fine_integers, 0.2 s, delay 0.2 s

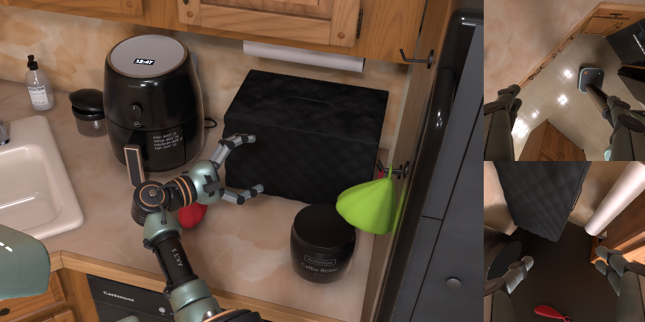R 563 -532 256, 10 -99 -5, 44 0 90, 94, tips 0 -56 146, 12 55 147, -12 55 147. L 324 497 589, 0 0 -100, 0 -100 0, 126, tips 0 75 145, 12 -74 147, -12 -74 147. Camera -225 -90 1027, 68 -36 -64, -47 -88 0
56289,-53212,25618,15622,4430,-2726,9443,0,-5643,14556,1152,5491,14681,-1151,5529,14660,32376,49738,58910,31408,-8,-7,12610,0,7514,14544,1151,-7409,14653,-1152,-7409,14653

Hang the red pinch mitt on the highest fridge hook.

59716,-49343,26033,16717,906,4110,9498,0,-5665,14552,1152,5525,14678,-1152,5518,14649,32384,49729,58909,31412,-8,10,12610,0,7514,14544,1152,-7410,14652,-1151,-7410,14652
